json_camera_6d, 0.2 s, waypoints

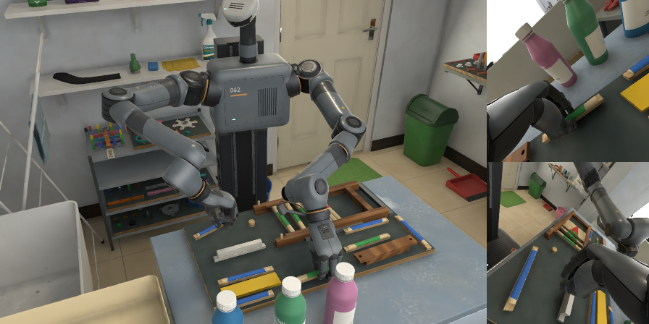R -63 173 1193, 2 86 51, 93 -20 30, 4, tips 17 37 124, 24 57 125, 6 57 124, -13 40 66. L 205 289 1108, 2 85 52, -35 -48 81, 12, tips 16 -33 124, 25 -61 125, 6 -61 125, -13 -40 62. Base. Camera 1748, -2 -86 -52
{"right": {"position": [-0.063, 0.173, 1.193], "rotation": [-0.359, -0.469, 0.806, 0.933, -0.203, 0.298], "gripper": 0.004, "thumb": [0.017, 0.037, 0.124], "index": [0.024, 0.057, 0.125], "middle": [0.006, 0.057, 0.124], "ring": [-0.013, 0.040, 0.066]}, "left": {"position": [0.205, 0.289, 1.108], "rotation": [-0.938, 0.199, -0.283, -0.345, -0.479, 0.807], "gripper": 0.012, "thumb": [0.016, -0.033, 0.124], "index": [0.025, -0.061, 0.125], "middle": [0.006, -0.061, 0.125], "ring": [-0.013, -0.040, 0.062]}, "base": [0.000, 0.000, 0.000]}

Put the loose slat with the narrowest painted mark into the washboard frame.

{"right": {"position": [-0.063, 0.173, 1.194], "rotation": [-0.359, -0.469, 0.807, 0.933, -0.202, 0.298], "gripper": 0.004, "thumb": [0.017, 0.037, 0.123], "index": [0.025, 0.057, 0.125], "middle": [0.006, 0.057, 0.125], "ring": [-0.013, 0.041, 0.066]}, "left": {"position": [0.204, 0.257, 1.089], "rotation": [-0.938, 0.199, -0.283, -0.345, -0.479, 0.807], "gripper": 0.000, "thumb": [0.017, -0.040, 0.121], "index": [0.025, -0.056, 0.124], "middle": [0.006, -0.057, 0.123], "ring": [-0.013, -0.040, 0.061]}, "base": [0.000, 0.000, 0.000]}
